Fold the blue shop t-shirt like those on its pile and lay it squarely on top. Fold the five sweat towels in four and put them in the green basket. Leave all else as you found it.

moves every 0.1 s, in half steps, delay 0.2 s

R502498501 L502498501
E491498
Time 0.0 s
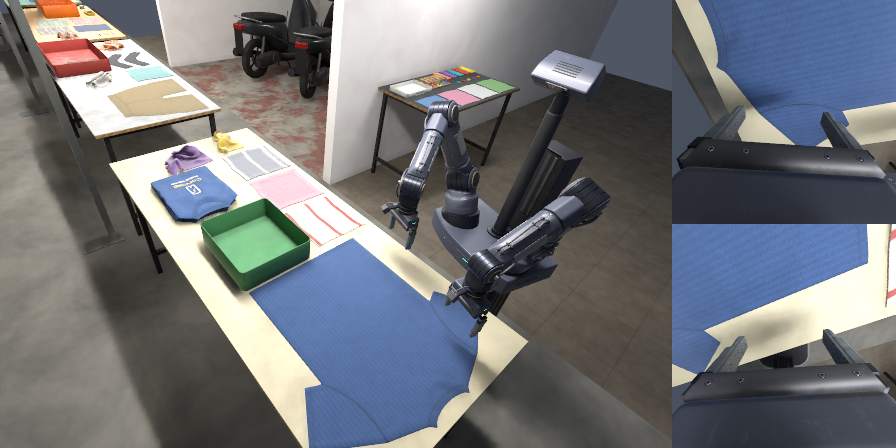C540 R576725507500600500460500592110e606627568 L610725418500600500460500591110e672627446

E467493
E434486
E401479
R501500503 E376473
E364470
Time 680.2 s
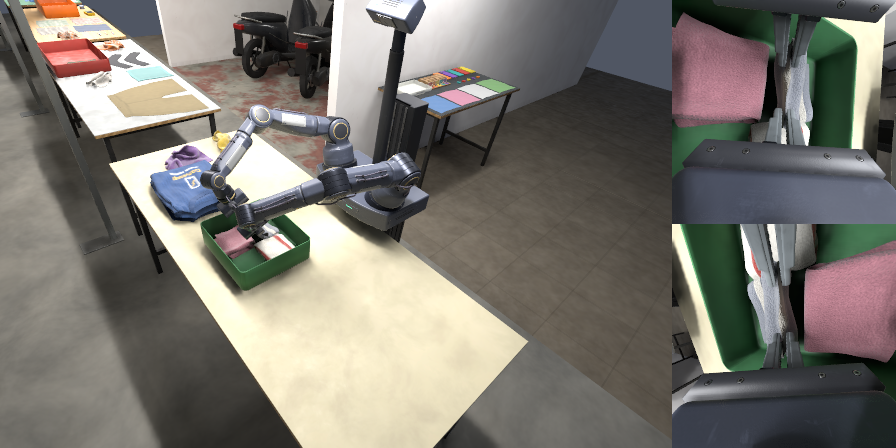C540 R428740540544588516431544443007e436655594 L440740525501579561570456557006e511660495

R519476515 L519476515
R519476515500498500500 L519478515502500501500
R520476516 L520476516
R520478516 L522476515
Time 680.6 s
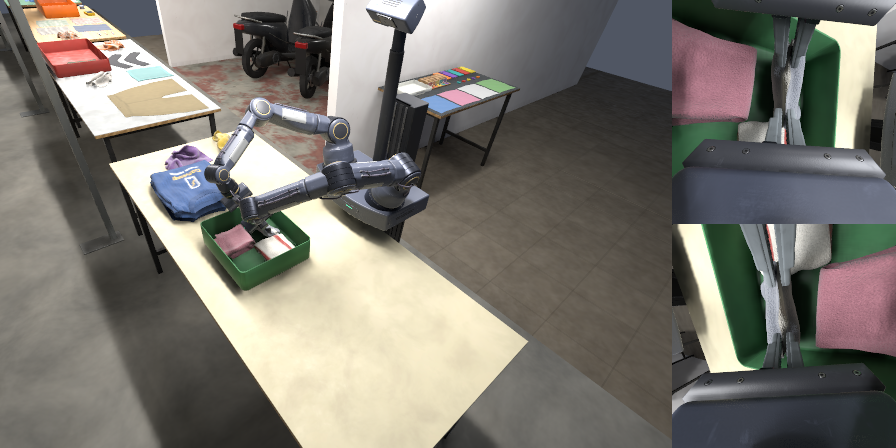C540 R431735543543589516430544444007e436650598 L444735527501580561570456557006e514653494

R517478517502500501500 L519478515
R517478517 L519478515500500500500
R519478518500500500500 L520478516
R519478518 L520478516
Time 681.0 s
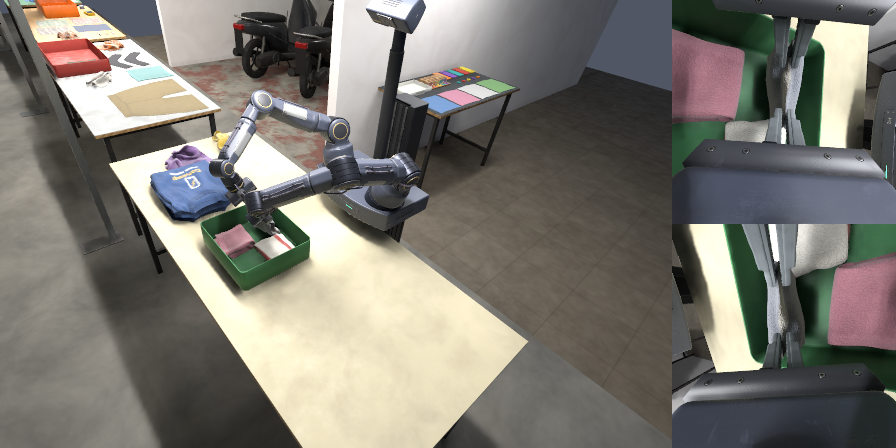C540 R435730546542589517430544443007e437644602 L447731531500579561570456557006e517648493

R519480518 L520480516
R522484518 L522484518
R523488519 L523488519
R525494520 L525496520
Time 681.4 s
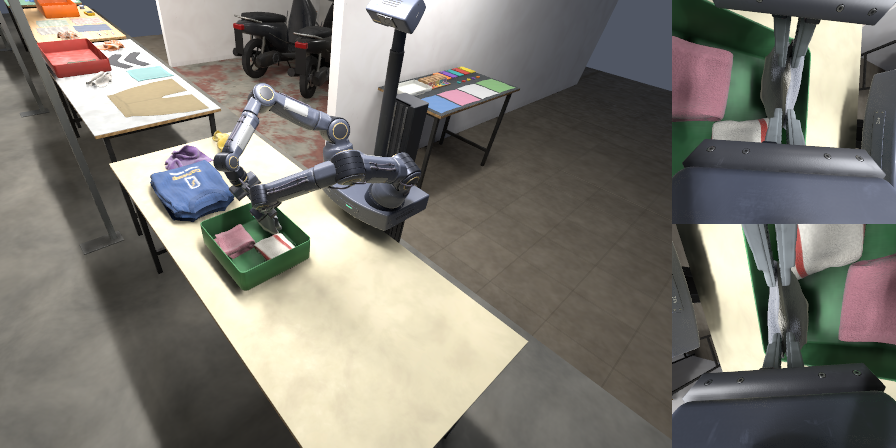C540 R439726550542589516430544443007e438639606 L451726534500579561570456557006e520643493

R523502519 L525504517
R514514511 L515514510
R505520504 L506518502
R494520495 L493518492
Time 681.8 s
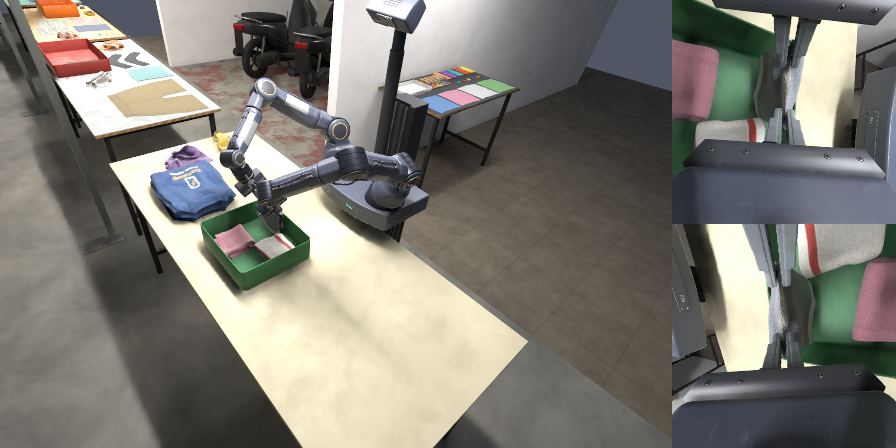C540 R443725554542589516430544443007e439636610 L456726538500579561570456557006e522639493

R484514487 L486514486
R480508484 L481510482
R478504482 L479504481
R478502482 L478502482
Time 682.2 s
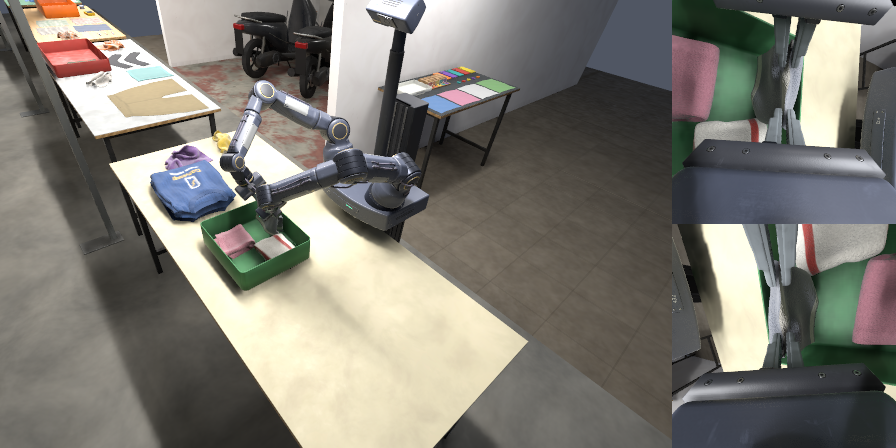C540 R443729553543589516430544443007e438639608 L455729538500579561570456557006e521642492

R478500482 L478500482
R479500481 L479500481
R479500481 L478500480
R480500484 L481500482
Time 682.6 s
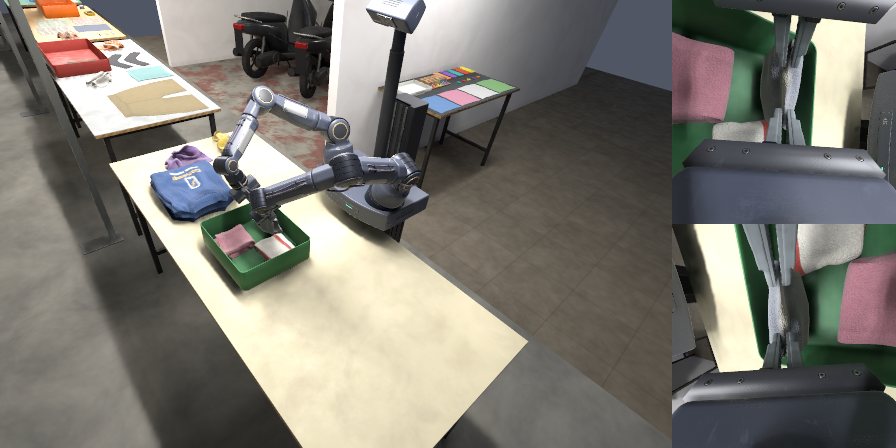C540 R438730549543589516430544443007e437642604 L450730534500579561570456557006e518646493

R483500486 L484498485
R489498491 L489498491
R494498495 L494498495
hold
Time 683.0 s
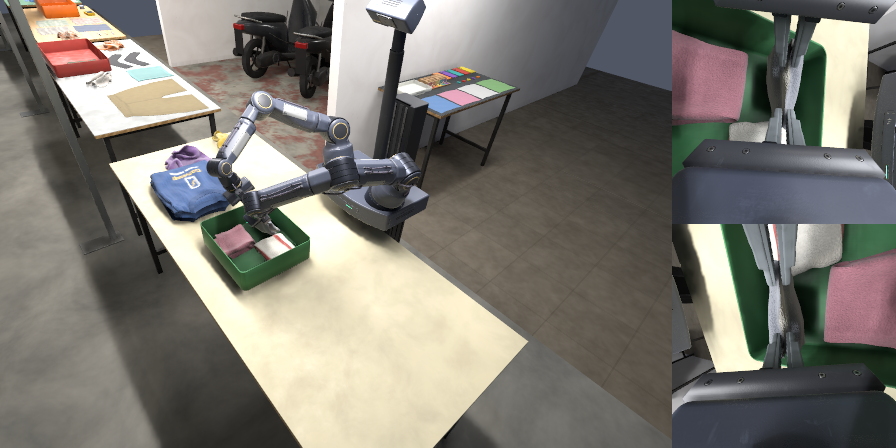C540 R432731545543589516430544443007e437646600 L445731529500579561570456557006e515650494

hold
L503498500
hold
hold
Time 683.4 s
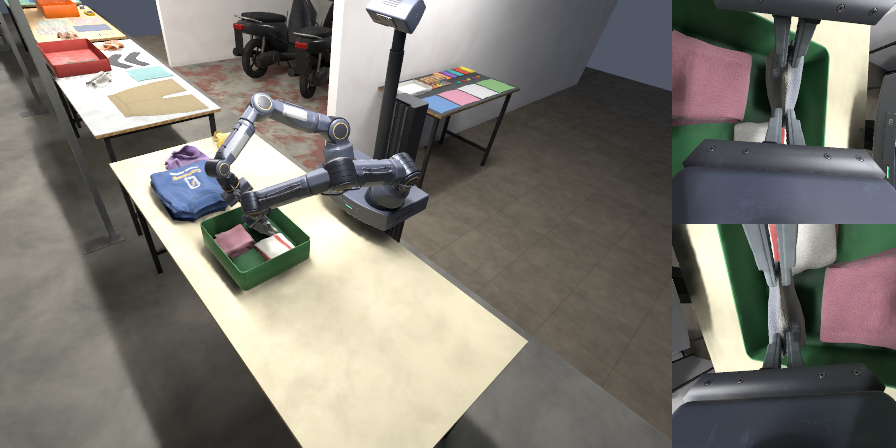C540 R431731544543589516430544443007e437646600 L444731529500579561570456557006e515651494

hold
hold
hold
L504498501
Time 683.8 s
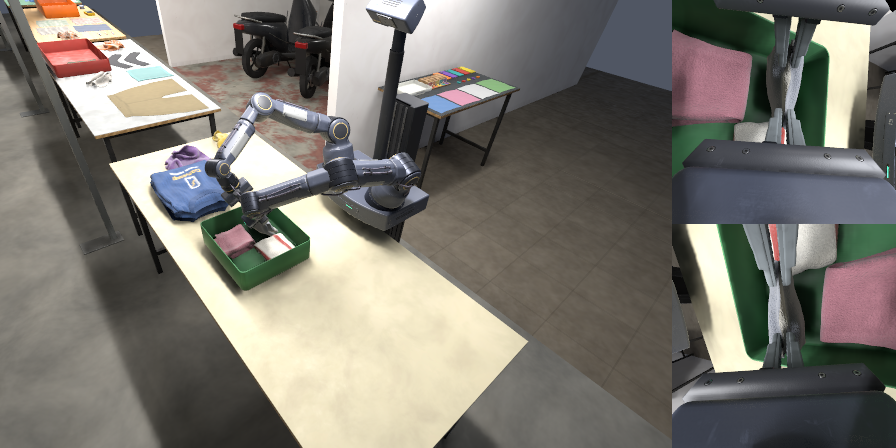C540 R431731544543589516430544443007e437646600 L444731528500579561570456557006e515651494

R505498504 L507498503
R509498508 L511498506
R512498510 L512498507
R515498510501500498500 L515498510
R517498511 L517498511501500498500
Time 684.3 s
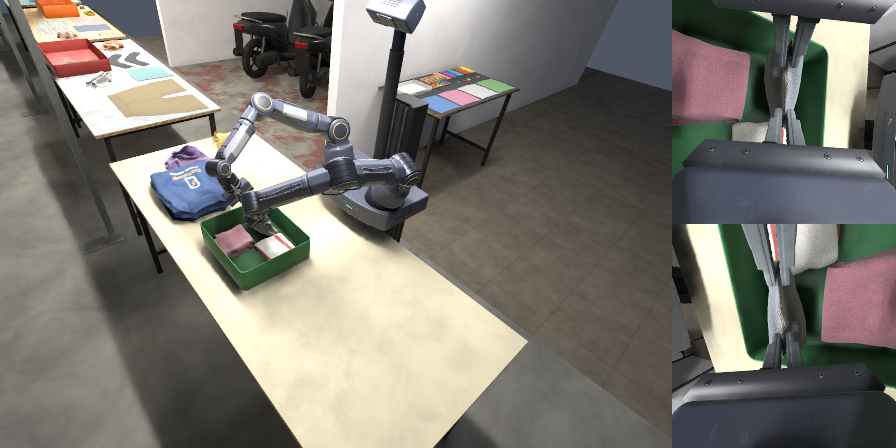C540 R432731544542589516430544443007e437646600 L445731529500579561570456557006e515650494

R517498514 L517498511
R517498514503500500500 L517498514
R516498513e497502507 L517498514501500498500
R516498513501500498500 L517496511
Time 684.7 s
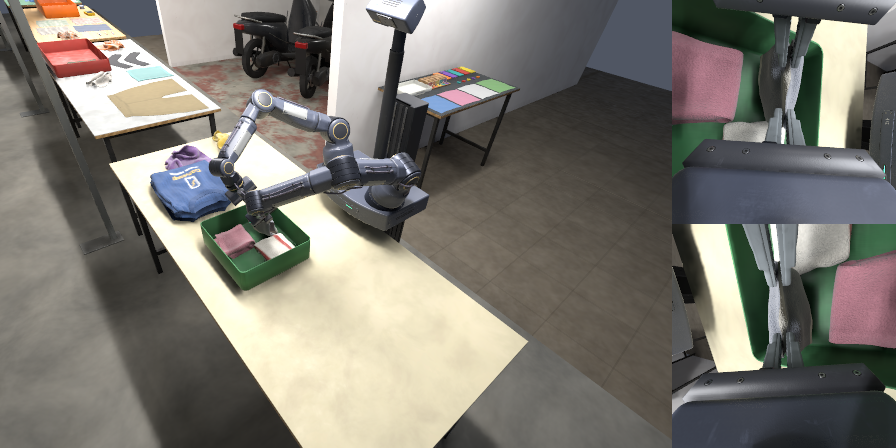C540 R435731547543589517431544443007e437644602 L447731531501579561569455556006e517648493

R517498514501500498500 L517498511501500498500
R518498512503500497500 L517500511503500497500
R514504511 L515504510
R509510508 L512508507
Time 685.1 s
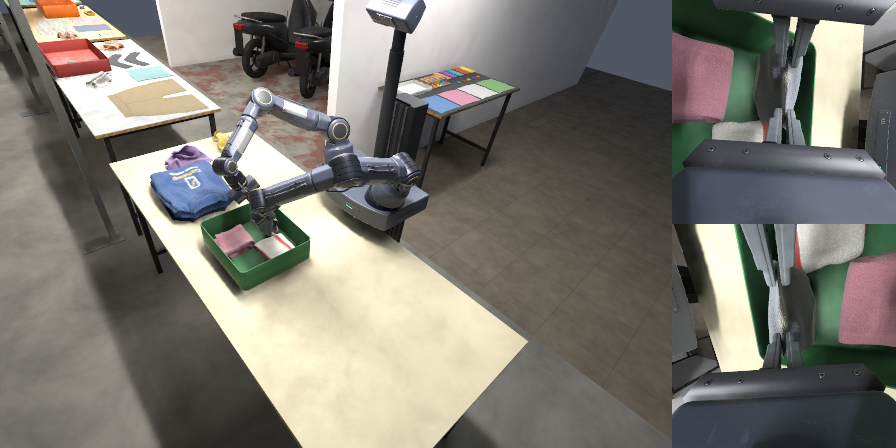C540 R438730549544588518431546444007e437643605 L450730534501579562569454556006e518646493

R506512505 L509512505
R505512504 L504512501
R503508503 L503510500
R502506501
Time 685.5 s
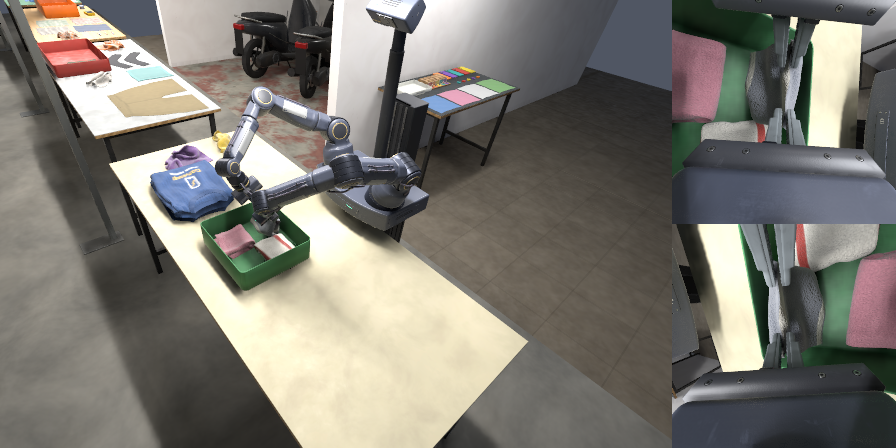C540 R440732551545588518431547444007e436643605 L452732536502578563569453556006e519646492

R502502501
L503500503
hold
hold
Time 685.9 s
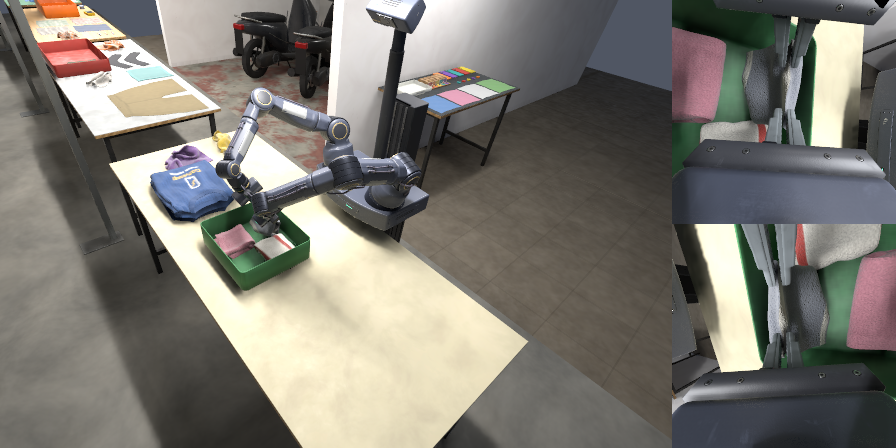C540 R440734551545588518431547444007e436644605 L453734536502578563569453556006e518647492

L503498500
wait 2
R502496501 L503496500
R502494501 L503494500
R502490501 L503488500
R503486503 L502484501498500499500
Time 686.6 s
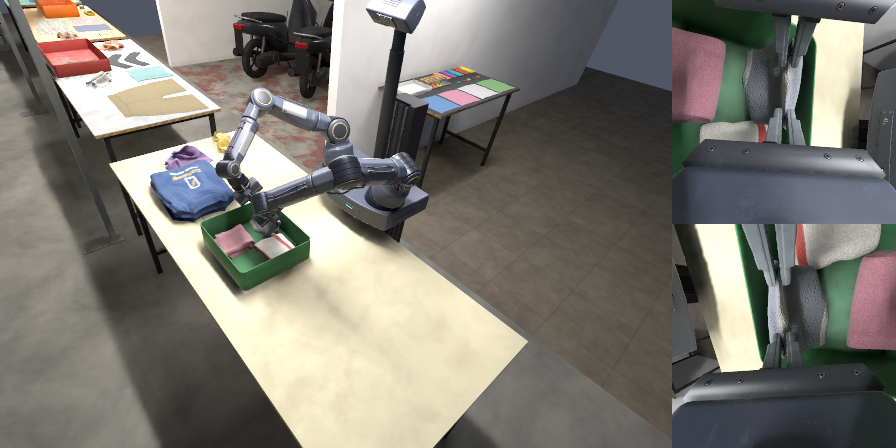C540 R440734551545588518431547444007e436644605 L453734536502578563569453556006e518647492

R503480503 L502480501
R503478503498500499500 L504478501
R503476500 L504476501498502499500
R504476501 L504474501
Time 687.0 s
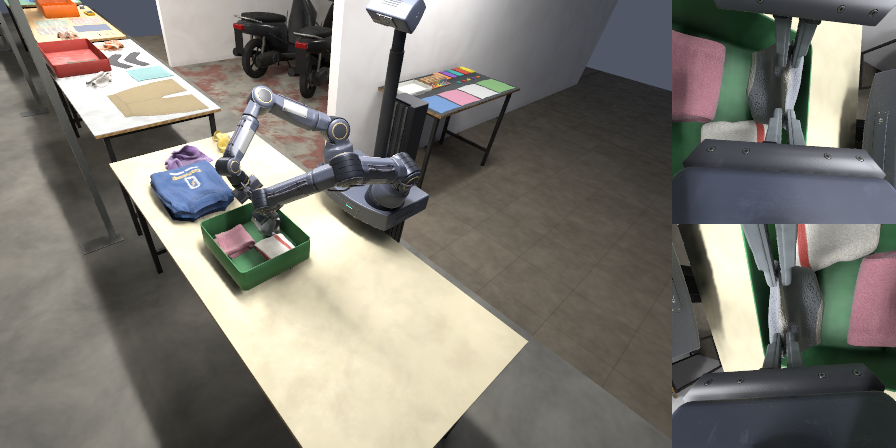C540 R440731551545588518431547444007e437642606 L452731536502578562568453556006e519645493

R504476501498502499500 L504474501
R505476504 L504476501498500499500
R508482506500502497500 L508480506500502497500
R514490511 L512484510498502496500
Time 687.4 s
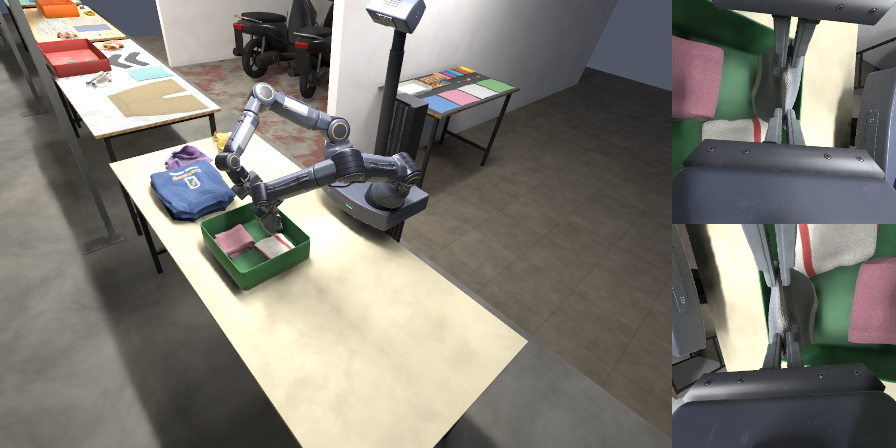C540 R441727551546587517431546444007e438640608 L453726536503579561569454556006e520642493

R519496515501500496500 L517490511500502497500
R520498516 L520494513500500497500
R519500515500500497500 L520498513501500496500
R519502515 L522498515
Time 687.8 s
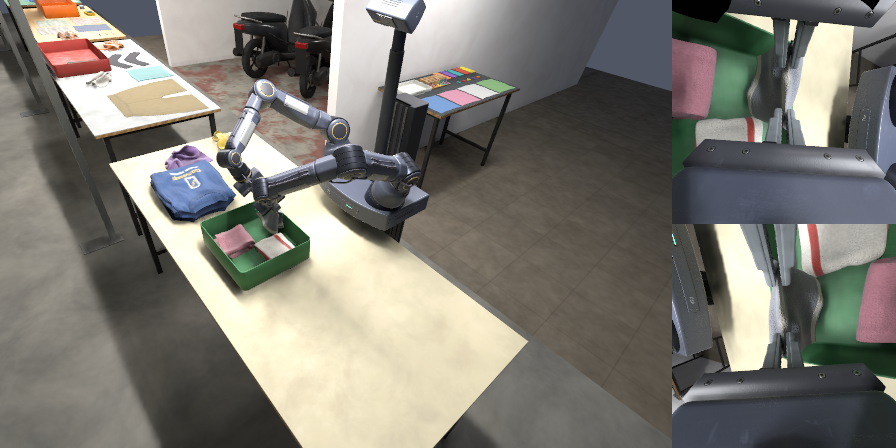C540 R443724554548586516432548444007e438637610 L455723538506579561568453556006e521639494

R517504514503502497500 L520502513501502498500
R514508508 L515504510501500498500
R507512503501500498500 L507510503503500497500
R502514501 L503514500
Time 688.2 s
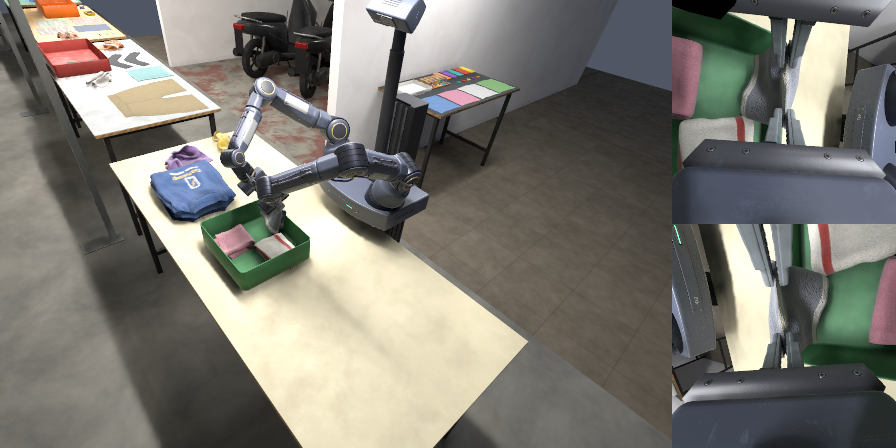C540 R447725556550585516432549445007e438636612 L459723541507579561568451555006e522638494

R498512499 L500512497
R498508499 L500508497
R500504500
hold
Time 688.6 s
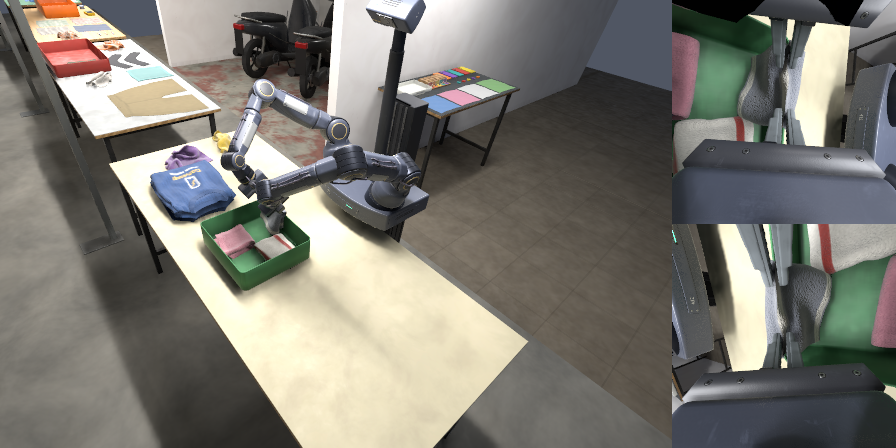C540 R447728556550585516433550445007e437638612 L459726541508578562567450555006e521639494

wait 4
R501500498 L501500498
R498502496 L498500496
R492504494 L493502492
R488504490 L488506490
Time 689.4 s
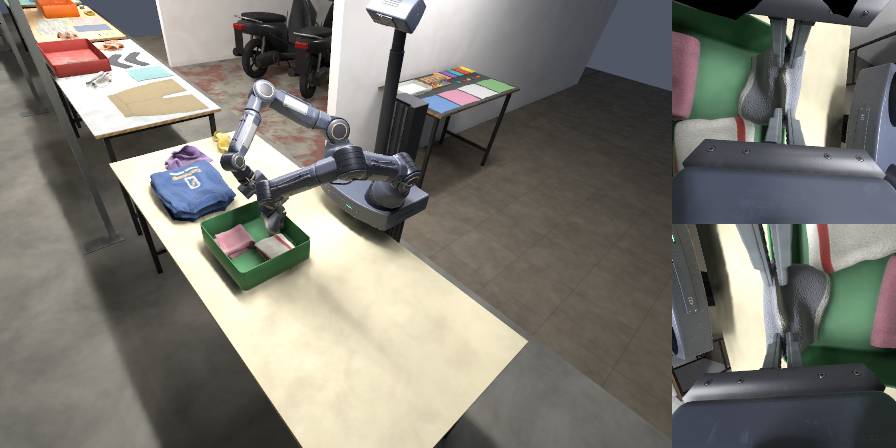C540 R446728556550585516433550445007e437639611 L459726541508578562567450555006e520640494

R486508489 L484508487
R484510487 L484510485
R484514487 L484514485
R484514487502498501500 L486516486
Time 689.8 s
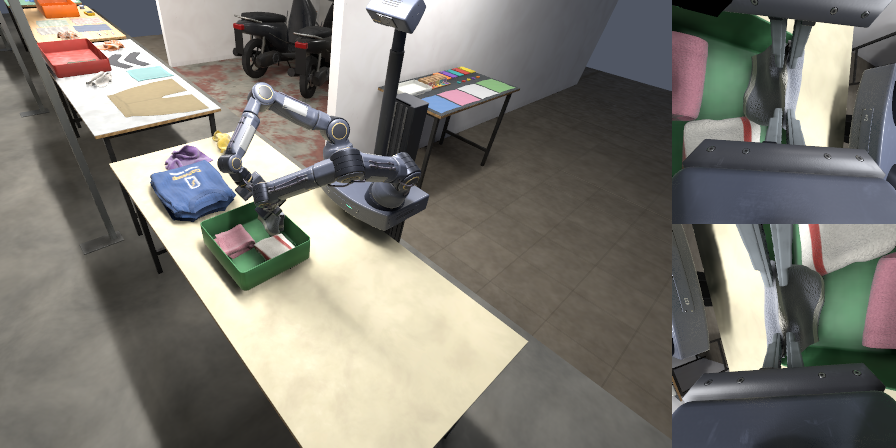C540 R444730554550585516433550445007e436641609 L456728539508578562567450555006e519643494

R484516487 L486516486500498503500
R486514486503498503500 L484514485
R484512485 L484512485
R481510485500500503500 L483510483500500503500
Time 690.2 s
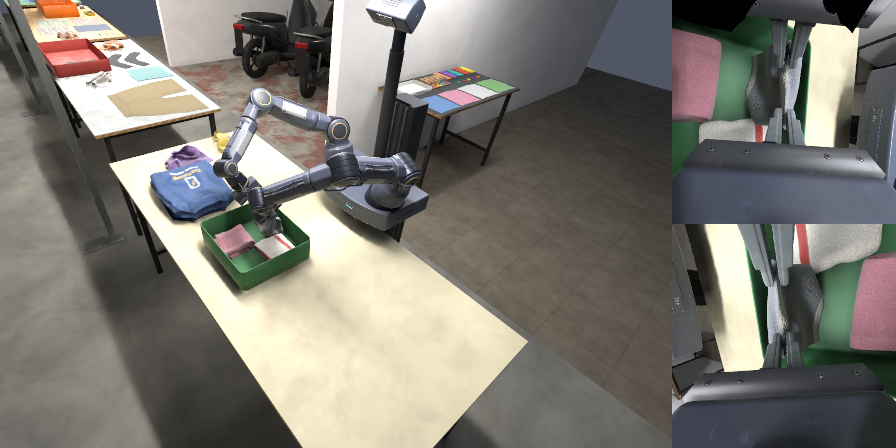C540 R440732551549585517433550445007e436645605 L453731536508578562567450555006e516647494

R480510487499500504500 L483510483
R483510486 L483508483499500504500
R484510485 L483510483
R481510485500500503500 L483510483499498502500
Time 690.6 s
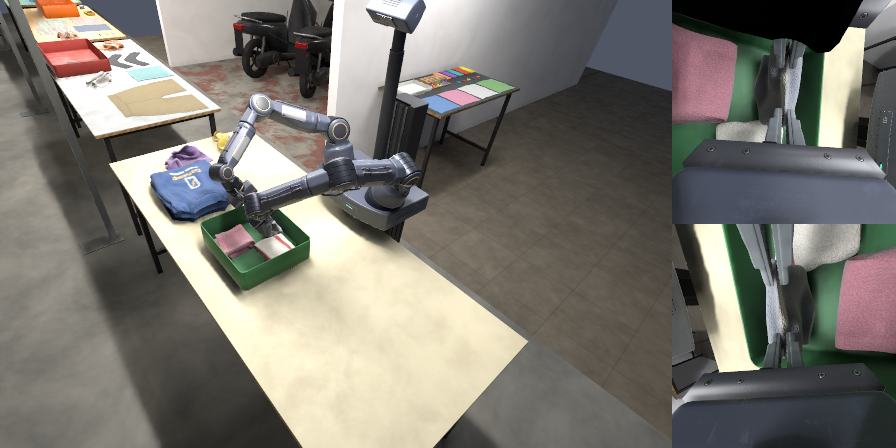C540 R436736547548586517432549445007e435649601 L448734532506578562568451555006e514651494

R481512485499498504500 L483512486499498502500
R483512486499498504500 L483512486499500504500
R486514489499500504500 L486516486499500504500
R484516487499500504500 L486518486497498503500
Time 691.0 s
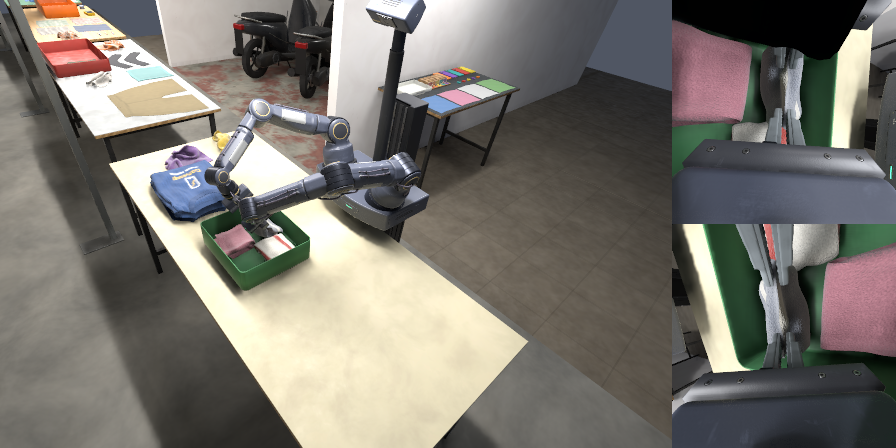C540 R431738544546587517432547444007e435652598 L444737528504579562568453556006e512656495

R486518489497500503500 L487518487497500503500
R486518489497500503500 L489518488497500503500
R486518489499500504500 L489520488497500503500
R486518489498498506500 L487520487498500506500
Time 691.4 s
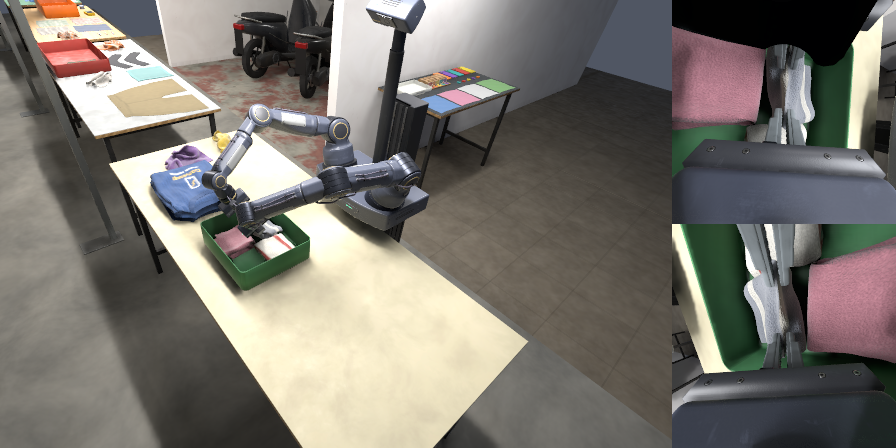C540 R428742541544588516431545443007e435656595 L440741525502579561569455557006e510660496

R484514487498498506500 L486516486498500506500
R483512486498500506500 L484512485496498505500
R481506485498500506500 L483510486496498505500
R484502487496500505500 L484506487496500505500
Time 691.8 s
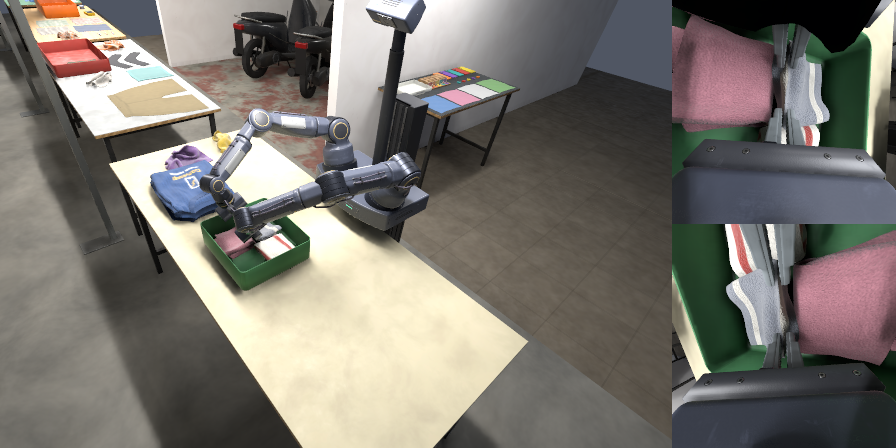C540 R425746539542590515430542442007e436660592 L437744523500580560570458557006e508665497

R489500491496500505500 L490502490496500505500
R494498495 L495500493
L500498497499500502500
R501498498499500502500
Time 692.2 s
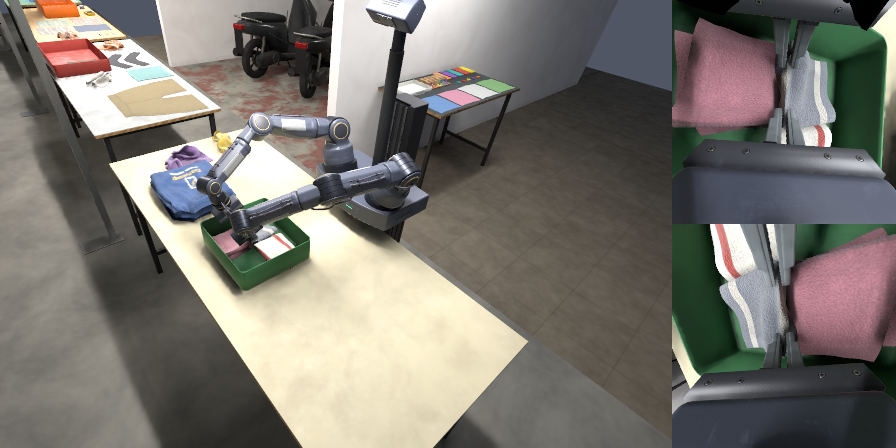C540 R421747535539591513428538442007e436662589 L433747520497582558571461559006e507668498

L503498500499500502500
hold
hold
R503496503 L503496503
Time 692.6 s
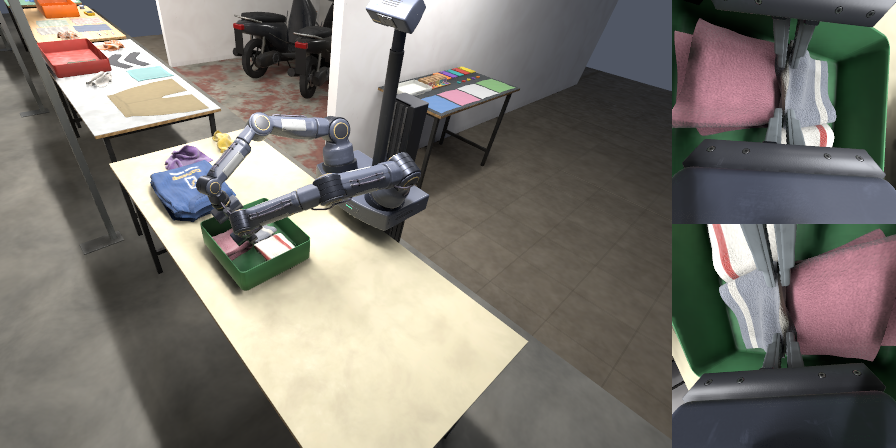C540 R420747535538592512428538441007e436662589 L433747520496582557572462559006e507668498

R506492505 L506492505
R511486509 L511486506
R514482511500500500500 L515482510
R517478514501500498500 L518476512501500498500
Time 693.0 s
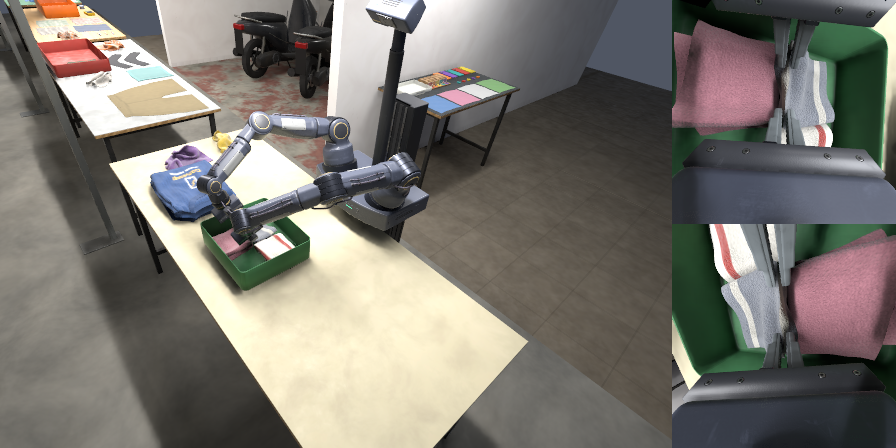C540 R421746535538592512428538441007e436661590 L433746520496582557572462559006e507667498

R517476514 L520474513
R519474515501500498500e496486517 L520474513500502497500
R519474515 L520474513
R520474516501500498500 L519474515500502497500
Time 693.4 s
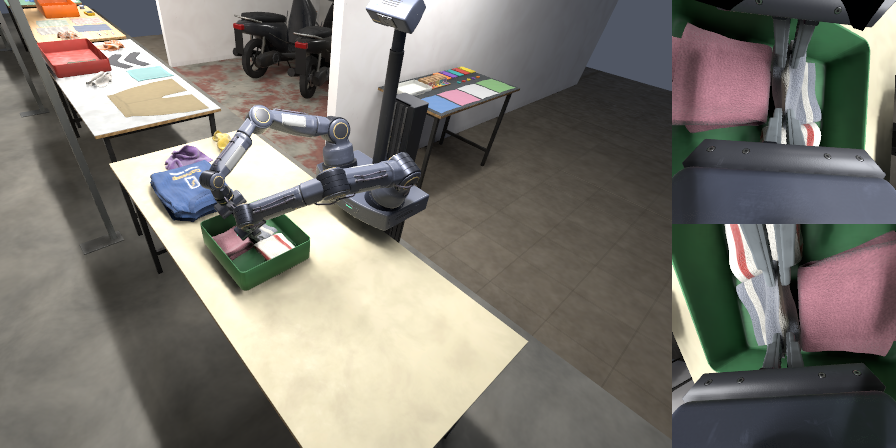C540 R424742538539591513428538442007e436656593 L437741523497582558571461559006e510661496

R522474515500500497500 L520472513
R522474515 L522474515501500498500
R520476516501500498500 L522474515501500498500
R520474516501500498500 L522474515
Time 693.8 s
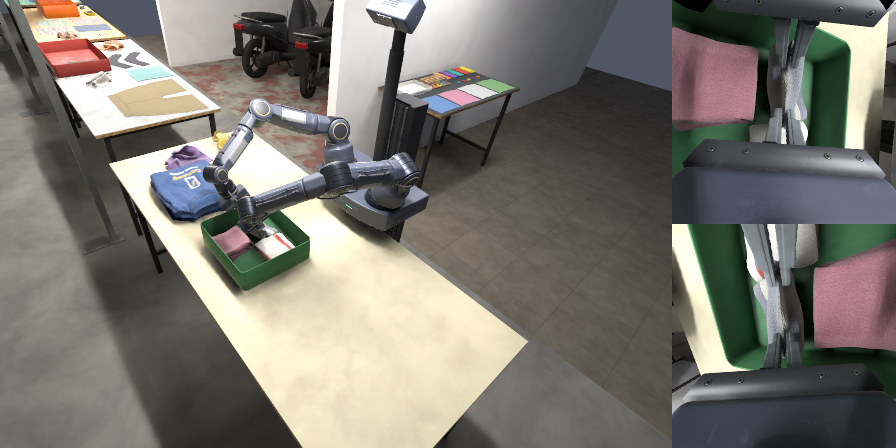C540 R428737541540591513429540442007e435652598 L440736526498582558571460558006e512655495

R520474516 L520474513500500497500
R519474515501500498500 L520474513
R517474514503502497500 L520474513
R519474515 L518474512501502498500
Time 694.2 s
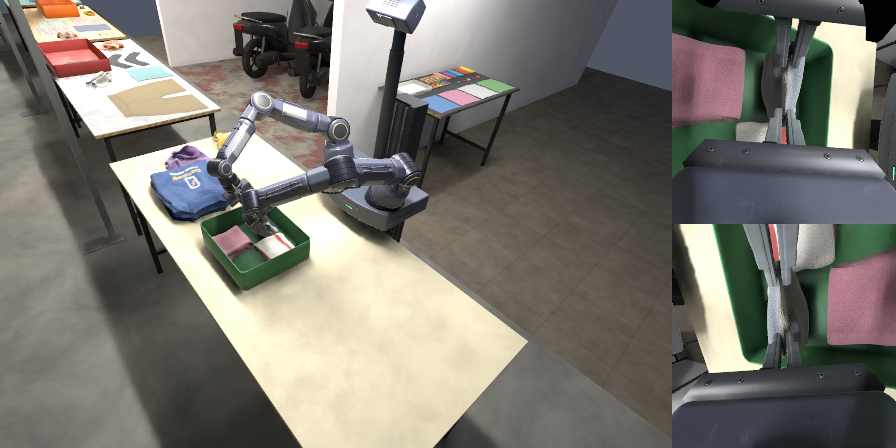C540 R432732544541590513429541442007e436646602 L444732528499581558570459558006e515649495

R520476516500500497500 L517474514
R523478516 L520474516501500496500
R523480516500500497500 L523476516
R525486520503500497500 L526484518501502496500
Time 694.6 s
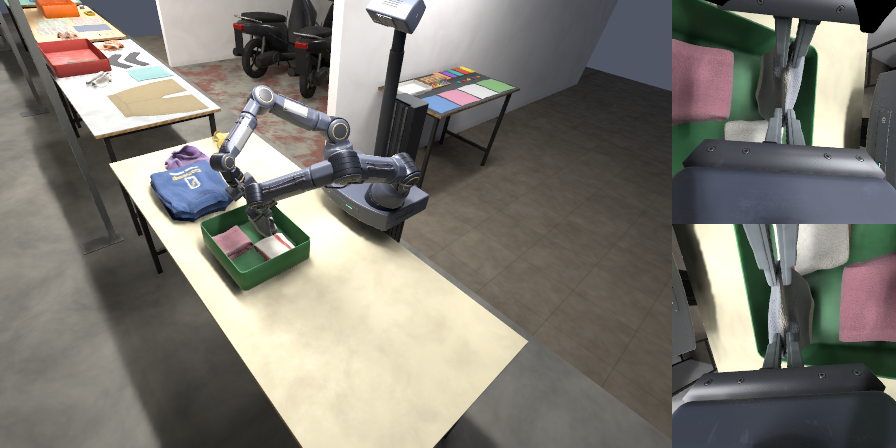C540 R436727547543589513430542443007e437642605 L448726532501581558570458557006e517644495

R526496521504500495500 L526492518503502497500
R523508519504500495500 L526502518504500495500
R519516515504500495500 L523510516504500495500
R512524510 L517520511
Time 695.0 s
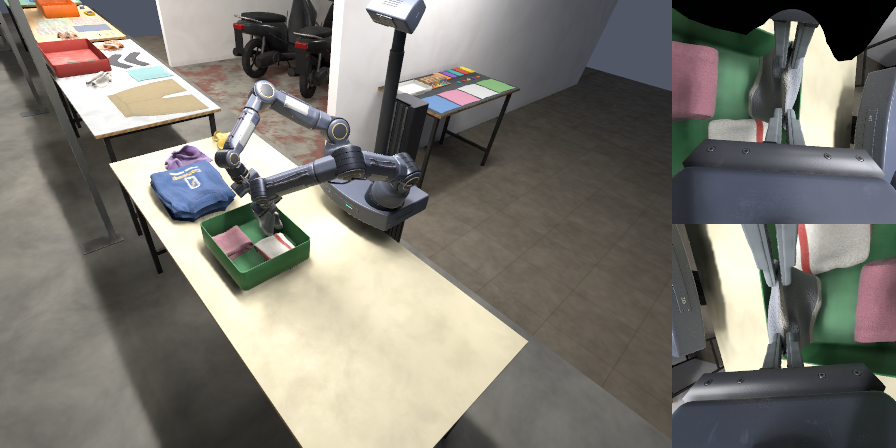C540 R441725551545588514431545443007e438638609 L452723536503580559569455557006e520640495

R505528504 L509528505
R497528497 L500528497
R489526491 L492524491
R483520486 L484518485
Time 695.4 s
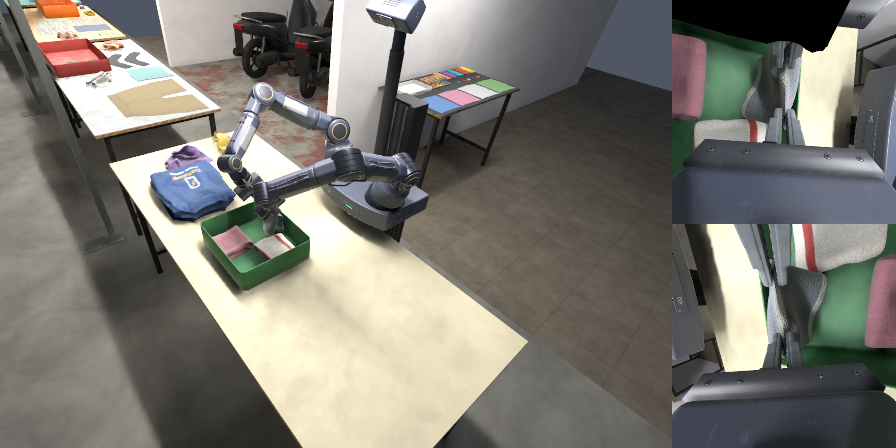C540 R442729553547587515432547444007e437640609 L455727538505580560569453556006e520641494

R480516484 L479514481
R478510482500500503500 L478510480499500502500
R478506482499500504500 L478506480
R477504481499500504500 L478504480497498503500
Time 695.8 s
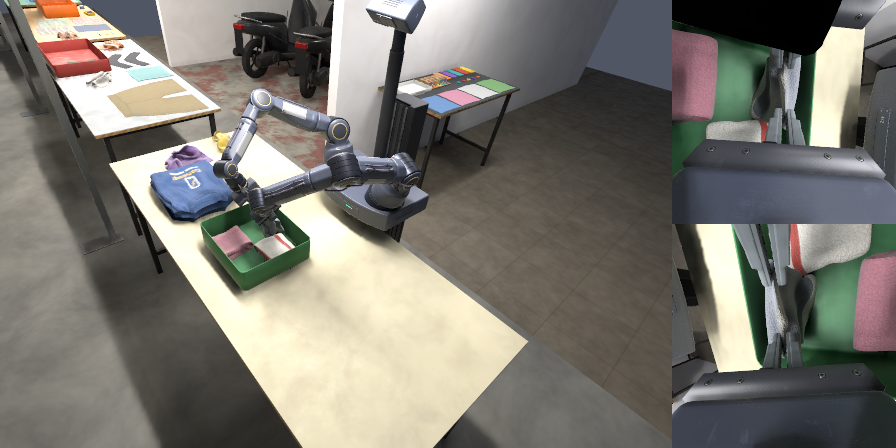C540 R438735549547587515432547444007e436645605 L451732534505579560569453556006e517646494

R475504480499500504500 L478504480499498504500
R475504480499498504500 L476502478498500506500
R477502481499498504500 L476502478
R477502481499500504500 L478502480497500503500
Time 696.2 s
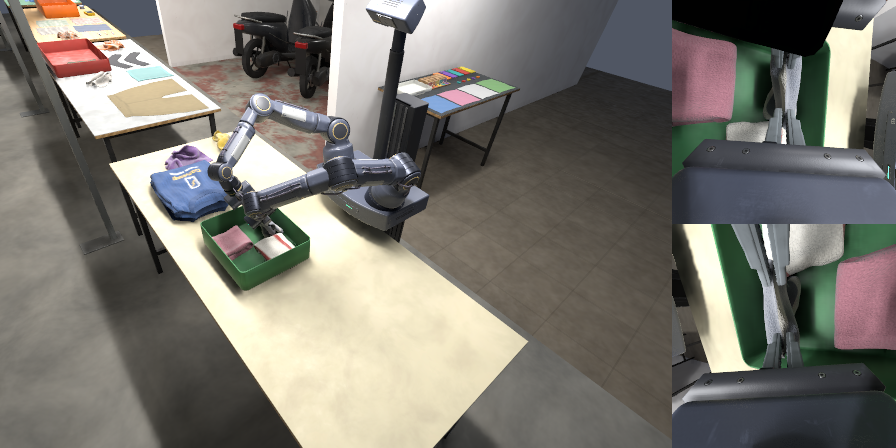C540 R433736545544589514430544443007e435648601 L445733530502580560569456557006e514650495

R477502481499500504500 L478500480
R478500482 L479500481497500503500
R481498485497500503500 L483498483
R488500490 L489498488
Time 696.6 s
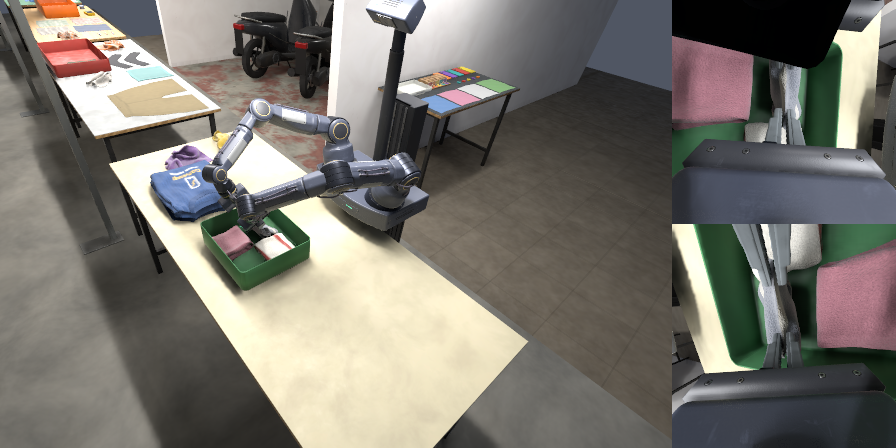C540 R428736541542590514430542443007e436651597 L441734526501581559570458557006e512654496

R492500494 L492498494499500502500
hold
hold
hold
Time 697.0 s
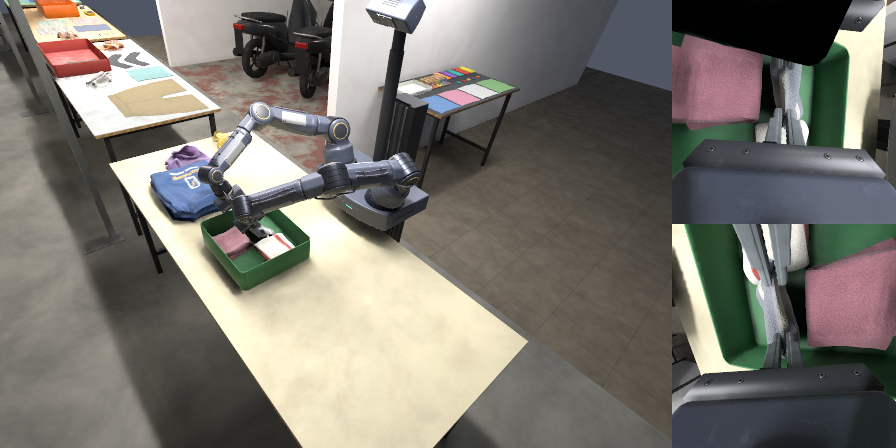C540 R425737538541590513429541442007e436654595 L437734523500581558571459558006e510657497

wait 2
R500500500 L501500498
R498502499500498503500 L500502497
R495506496 L497508495500498503500
R495510493499500504500 L495512493499498504500
R493512492499500504500 L493516492498500506500
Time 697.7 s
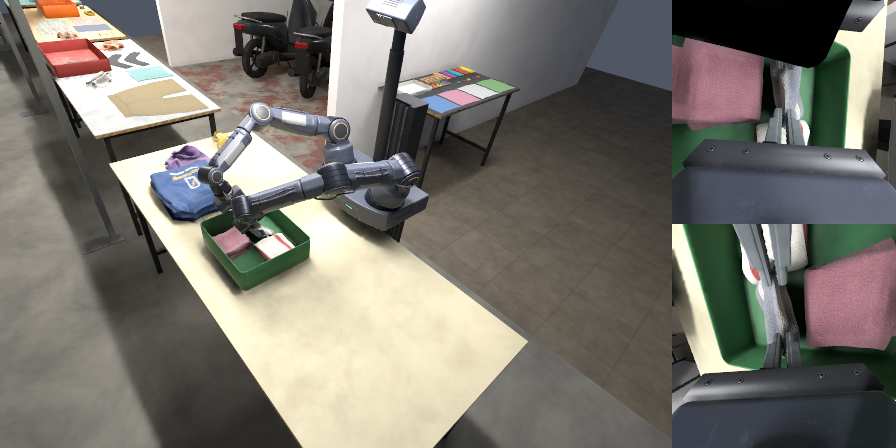C540 R424737538541590513429540442007e436654594 L437735523500581558571459558006e510658497

R491514492499500504500 L492518491496500505500
R491516492499500504500 L490520490496500505500
R491518492498500506500 L492520491498500506500
R491516492498498506500 L492520491
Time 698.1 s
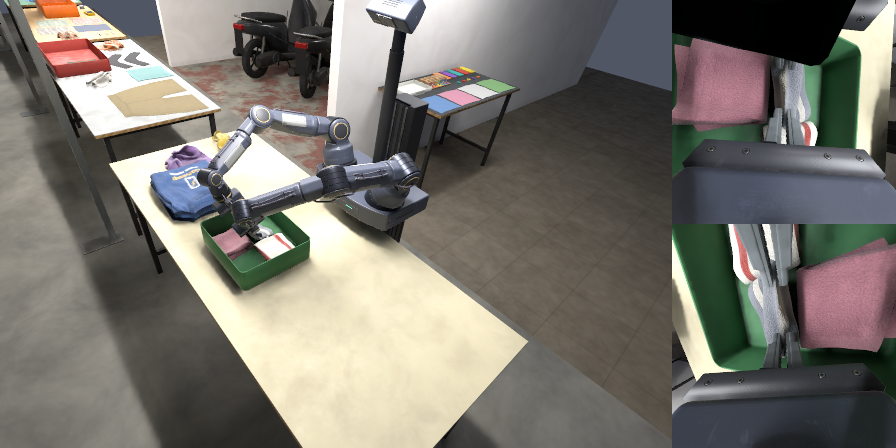C540 R422740536539591513428538442007e436656592 L435738521497582557572462559006e509660497

R491516492496500505500 L493520492497498503500
R492516494496500505500 L495520493496500505500
R495514496 L495514493496500505500
R497508497497500503500 L497510495
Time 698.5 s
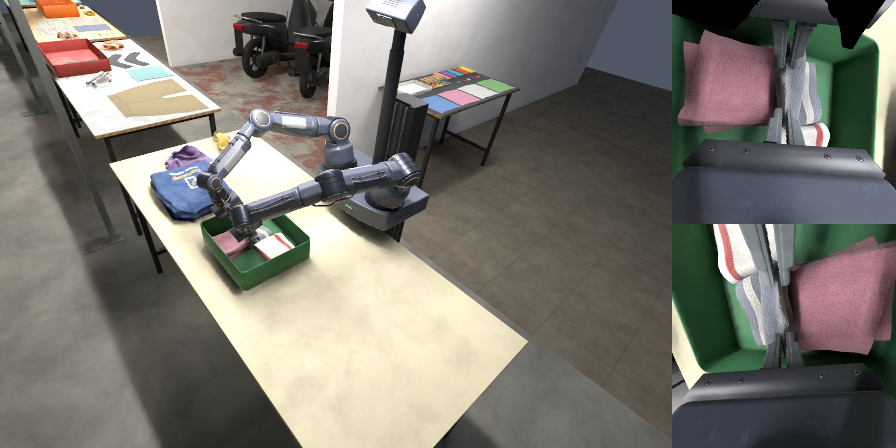C540 R420743535536593512428535441007e436659591 L433742520495582556572464559006e508664498

R498504499 L498506499499500502500
R500502500 L502502501
hold
L503498500
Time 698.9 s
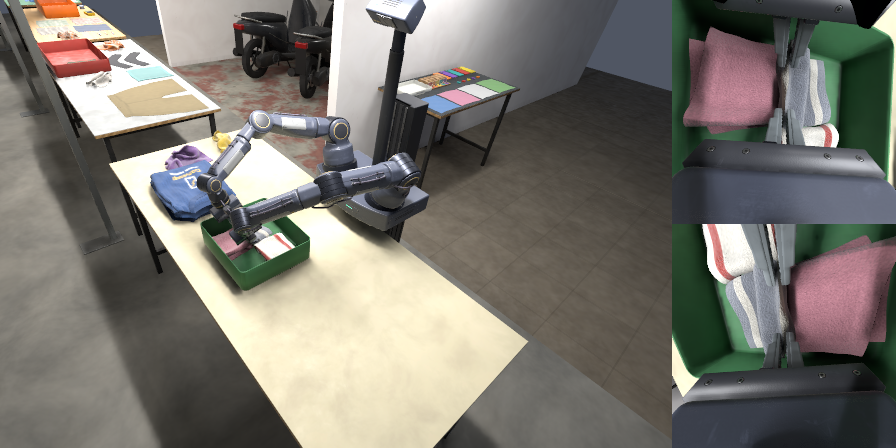C540 R419746534534593509427533440007e436660590 L431746518493583555573467560006e507666498

R502498501
R502498501502500501509 L503498500499500502510
R505496504 L506498502
R508496506499500502518 L509496505500500500519
R509494508 L511494509
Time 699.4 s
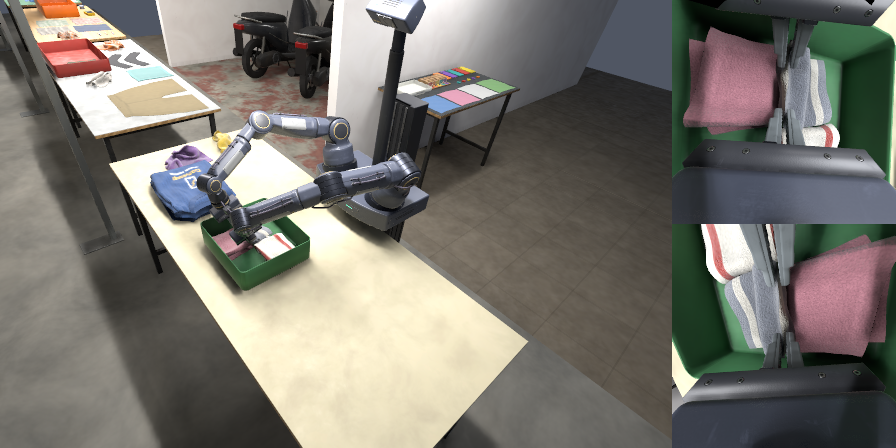C540 R419746534534593510427533440007e436660590 L431746518492583555573467560006e507666498

R511494506500500500506 L511494509500500500506
R511496506 L509496508
L506496502
R503496503
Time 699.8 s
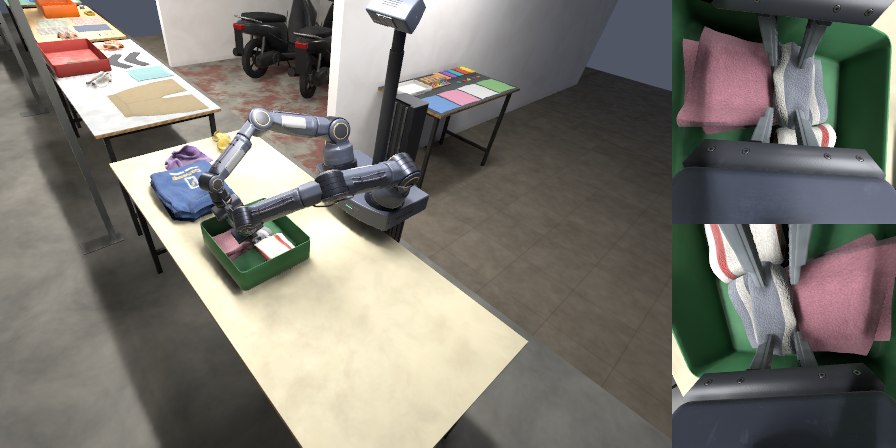C540 R420746535534594509427532440030e436658592 L433745520493583555573467560031e509664497

hold
R504498501 L503498503
hold
hold
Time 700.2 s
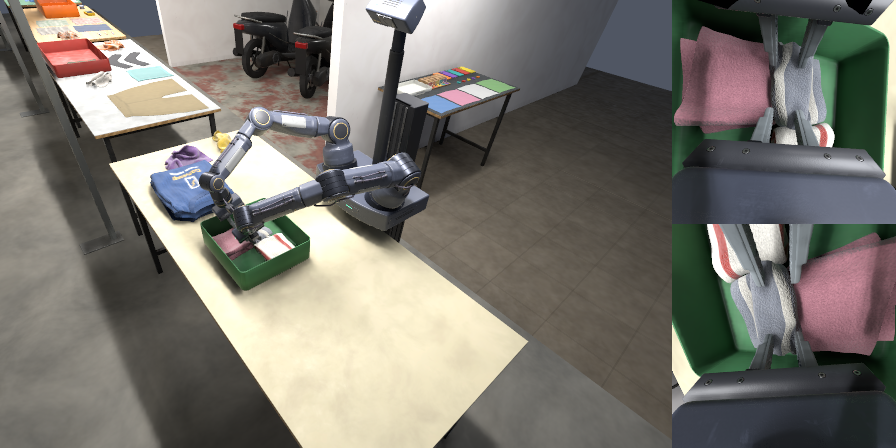C540 R421745535534594510427533440030e436658592 L433745520493583555573467560031e509663497

hold
R498492499 L504494495
R494484498 L503486490
R493472497 L504476483
R490464497499500502500 L503466480499500502500
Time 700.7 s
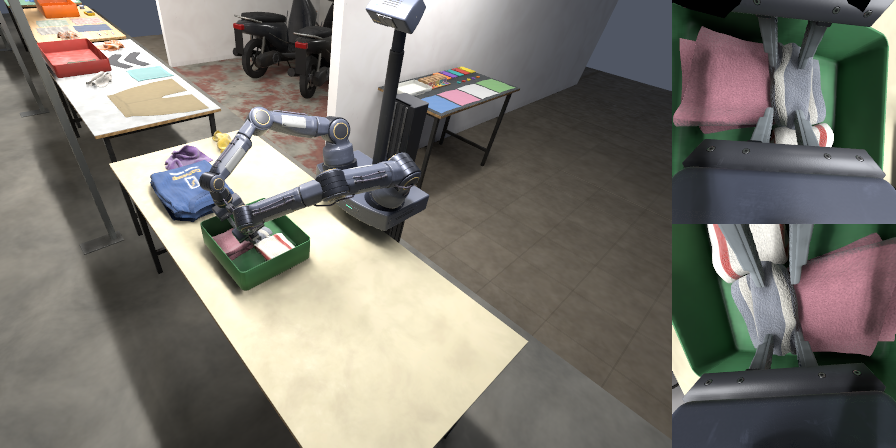C540 R421745535534594510427533440030e436658592 L434745520493583555573467560031e509663496

R491458498495500503500e498486512 L508460481493500502500
R494456501491500508500 L510458485488502506500
R497456503488500511500 L512456489482502509500
R500456503486500512500 L512456489480502509500
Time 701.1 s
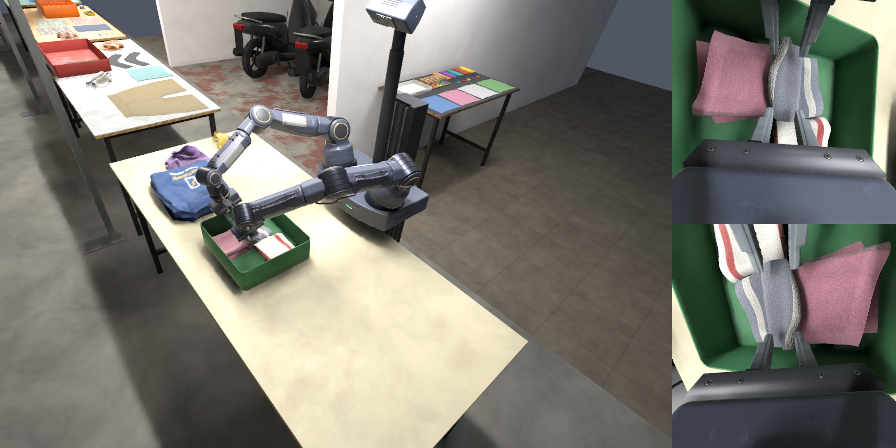C540 R418738534533594508426531440030e436655593 L434738516492584553573469561031e511659495

R502456504484500513500 L512456489480502509500
R502454507484502513500 L512456492481502508500
R505456507486502512500 L514456496482500506500
R505456507487500510500 L515456497482502506500
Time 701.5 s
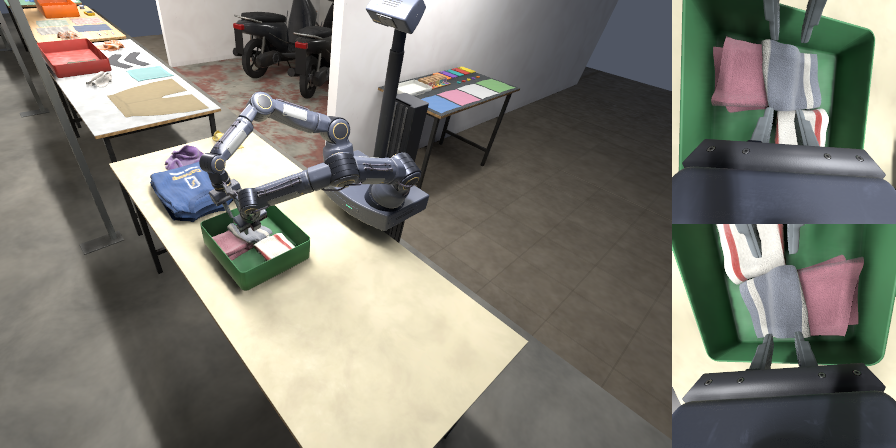C540 R418729535525597499424518437030e437645601 L436729513487590541576483563031e516645496

R509458508487500510500 L516458500484502507500
R509460508488500508500 L514460501487502507500
R508468509492500507500 L512468502489500504500
R506480505495500503500 L509478502492500504500
